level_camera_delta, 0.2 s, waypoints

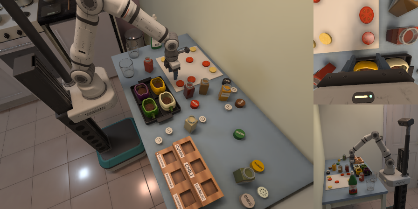R 52 677 679, 6 100 2, 37 0 -93, 63. Base. Camera 787, -6 83 56, 100 7 0

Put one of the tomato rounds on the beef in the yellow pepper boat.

R542504540501500498500
